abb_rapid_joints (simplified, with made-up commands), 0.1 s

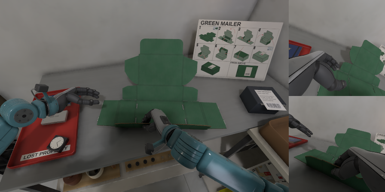R joints 24 26 -56 126 -8 -64 77, 428 -2 877, 24 50 -83, 96 -2 27, 0, tips 15 40 124, 22 51 125, 4 52 124. L joints 14 47 -13 117 63 -45 76, 501 190 951, 16 -91 -37, -91 -28 30, 45, tips 16 -17 124, 21 -76 125, 4 -77 125. Torso joints 296. Base. Head 0 48. Camera 151 0 1350, 67 0 -74, 0 -100 0
T_ROB_R: MoveAbsJ [24.5,26.2,-56.3,126.0,-8.4,-64.3,76.9], v10, fine, tool0;
T_ROB_R: g_MoveTo 0.0;
T_ROB_R: Set_thumb [15.0,40.3,123.8];
T_ROB_R: Set_index [21.6,51.5,124.6];
T_ROB_R: Set_middle [3.9,52.1,124.3];
T_ROB_L: MoveAbsJ [13.9,46.6,-12.7,116.9,62.5,-44.9,76.1], v10, fine, tool0;
T_ROB_L: g_MoveTo 44.8;
T_ROB_L: Set_thumb [15.5,-16.8,124.2];
T_ROB_L: Set_index [21.0,-76.3,125.1];
T_ROB_L: Set_middle [4.1,-76.8,125.2];
Set_torso [295.9];
Set_base [0.0,0.0,0.0];
Set_head [0.1,47.9];

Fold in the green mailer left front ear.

T_ROB_R: MoveAbsJ [24.4,25.9,-56.4,125.2,-8.4,-64.0,76.9], v40, fine, tool0;
T_ROB_R: Set_thumb [16.8,73.0,106.7];
T_ROB_R: Set_index [18.7,30.1,113.0];
T_ROB_R: Set_middle [5.0,39.9,117.5];
T_ROB_L: MoveAbsJ [6.2,51.5,-12.4,122.6,61.2,-40.2,66.9], v400, fine, tool0;
T_ROB_L: g_MoveTo 44.7;
T_ROB_L: Set_thumb [15.6,-16.8,124.2];
T_ROB_L: Set_middle [4.8,-76.0,125.3];
